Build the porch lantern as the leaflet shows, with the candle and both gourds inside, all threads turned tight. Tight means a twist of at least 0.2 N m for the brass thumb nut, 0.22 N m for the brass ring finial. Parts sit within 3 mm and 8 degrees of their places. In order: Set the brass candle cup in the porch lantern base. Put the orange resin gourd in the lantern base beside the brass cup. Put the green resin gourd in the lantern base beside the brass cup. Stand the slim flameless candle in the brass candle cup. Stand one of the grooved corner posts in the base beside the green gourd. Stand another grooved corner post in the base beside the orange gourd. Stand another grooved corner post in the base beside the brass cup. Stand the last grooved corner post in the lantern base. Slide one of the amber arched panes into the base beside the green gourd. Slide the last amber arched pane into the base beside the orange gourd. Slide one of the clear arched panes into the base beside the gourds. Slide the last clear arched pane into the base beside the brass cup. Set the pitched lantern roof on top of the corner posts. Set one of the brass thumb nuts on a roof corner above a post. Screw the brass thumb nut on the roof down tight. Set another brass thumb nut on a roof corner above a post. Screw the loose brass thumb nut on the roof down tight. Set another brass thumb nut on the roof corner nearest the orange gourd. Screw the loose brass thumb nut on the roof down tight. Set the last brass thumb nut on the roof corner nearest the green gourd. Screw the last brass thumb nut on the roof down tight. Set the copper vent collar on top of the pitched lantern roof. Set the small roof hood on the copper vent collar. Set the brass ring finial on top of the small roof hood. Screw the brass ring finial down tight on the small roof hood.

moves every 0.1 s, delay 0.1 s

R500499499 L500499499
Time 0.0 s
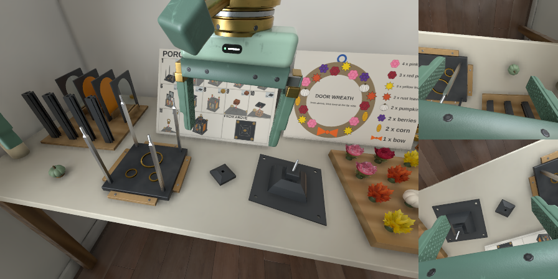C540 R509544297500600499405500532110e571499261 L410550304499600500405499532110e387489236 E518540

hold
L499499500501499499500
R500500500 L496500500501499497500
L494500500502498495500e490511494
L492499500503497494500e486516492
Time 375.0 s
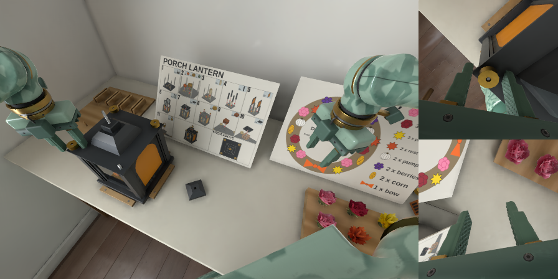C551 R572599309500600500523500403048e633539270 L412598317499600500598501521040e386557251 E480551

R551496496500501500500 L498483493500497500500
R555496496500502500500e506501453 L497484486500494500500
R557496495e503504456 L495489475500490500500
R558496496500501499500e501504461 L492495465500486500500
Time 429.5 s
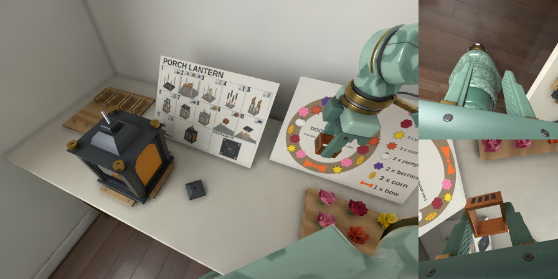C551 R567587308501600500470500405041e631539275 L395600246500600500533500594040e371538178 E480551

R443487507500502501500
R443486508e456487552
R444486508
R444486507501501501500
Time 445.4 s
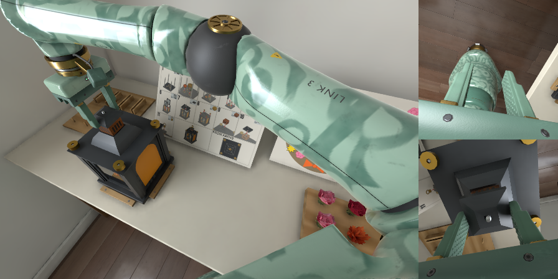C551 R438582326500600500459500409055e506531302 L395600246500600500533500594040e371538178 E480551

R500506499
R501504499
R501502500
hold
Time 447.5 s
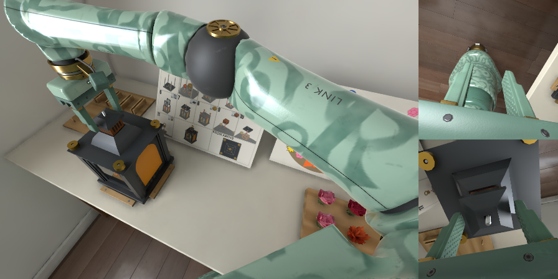C551 R438584326500600500459500409068e506533302 L395600246500600500533500594040e371538178 E480551

R502487500500500501495
R508483499500502501500
R517483498500503500484
R531488496500506500500
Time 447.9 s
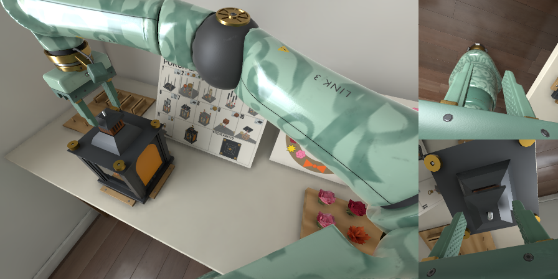C551 R439579326499600500458500409063e508530304 L395600246500600500533500594040e372538178 E480551

R544495494500509500500
R554501492499510500500
R558505491499511499496
R558508491499511499500
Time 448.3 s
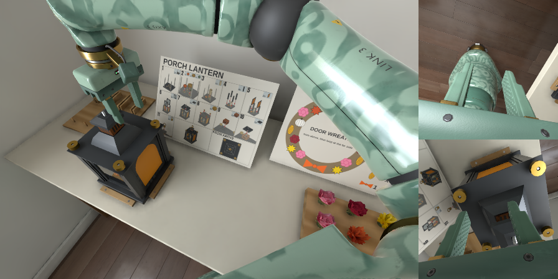C551 R458577324499600501447500415048e528526316 L395600246500600500533500594040e371538178 E480551

R558510491499511499500
R558510492499511499500
R559510492499512499500
R559511491499512499500
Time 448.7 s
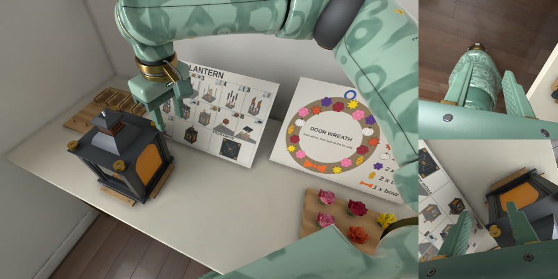C551 R482581320499600501434500425048e552524322 L395600246500600500533500594040e371538178 E480551

R559511491499511499500
R558511492499511499500
R558511492499511499500
R558511491499511499500
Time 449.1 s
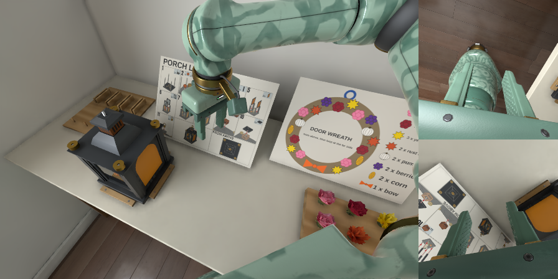C551 R506585317499600501422500437048e576525320 L395600246500600500533500594040e371538178 E480551

R558511491499511500500
R558511492499512499500
R559511492499512499500
R558511492500511499500
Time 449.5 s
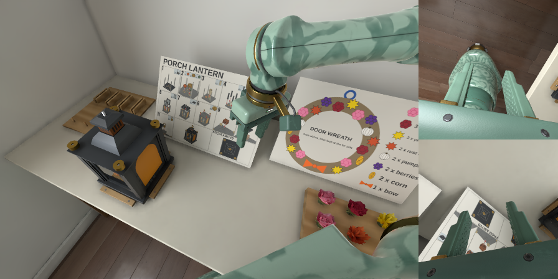C551 R530590313499600500413500450048e600529311 L395600246500600500533500594040e371538178 E480551

R558511492500511499500
R558511491499511499500
R559511491499511499500
R559511491500512499500
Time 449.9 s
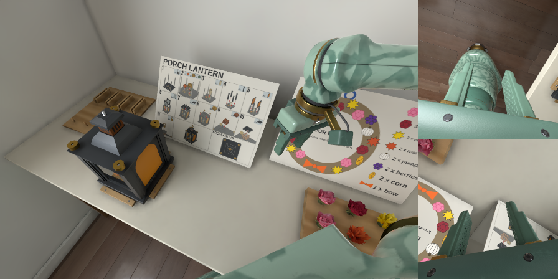C551 R554594310499600500406499465048e621535292 L395600246500600500533500594040e371538178 E480551

R558511492500512499500
R558511492500511499500
R558510492500511499500
R559510492500511499500e510514440
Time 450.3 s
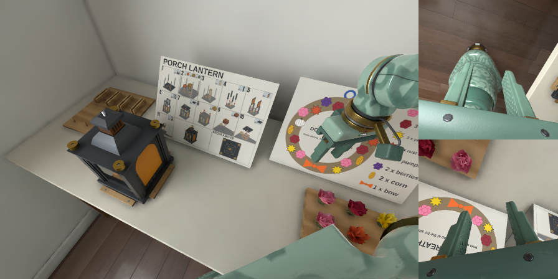C551 R577599306499600501402499480048e635543265 L395600246500600500533500594040e371538178 E480551

R559511492500511499500e504515444
R558511492500511499500e500515451
R559511491499512499500e497512456
R559511491499512499500e496510464
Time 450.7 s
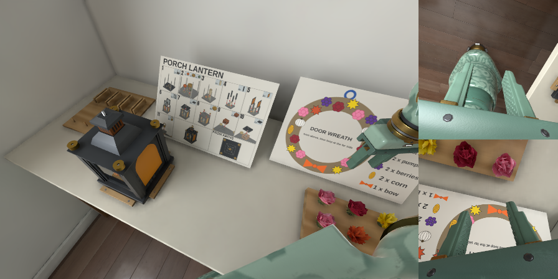C551 R601603303499600501400499496048e637548241 L395600246500600500533500594040e371538178 E480551

R560511491500512499500e495509470
R559511492500511499500e494510476
R558511492500511499500e494511483
R559511492500511499500e495511488
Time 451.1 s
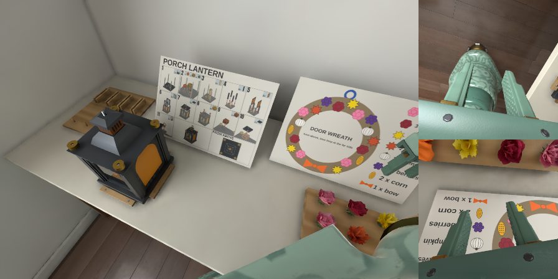C551 R625607300499600500401499513048e634552228 L395600246500600500533500594040e371537178 E480551

R559510491500511499500e496510493
R559511491500512499500e497510497
R558511492500512499500e499508504
R558514492500511499500e500509509
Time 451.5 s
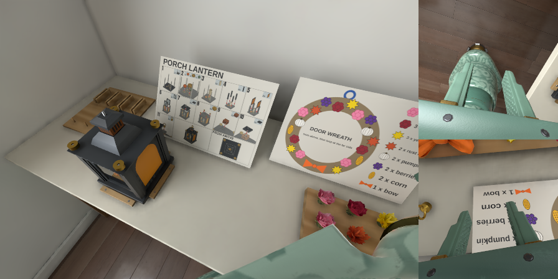C551 R649612296499600500404499529048e633557225 L395600246500600500533500594040e371538178 E480551

R556516492500510499500e500510513
R555521491500511499500e501510518
R553525492500511499500e501510523
R548527493500509498500e501510527
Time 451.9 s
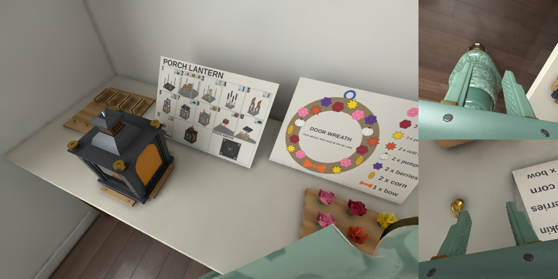C551 R672620293499600500410499543048e633561231 L395600246500600500533500594040e371538178 E480551

R542525495500508498500
R531520496500506498500
R521513497500504498500
R511506498
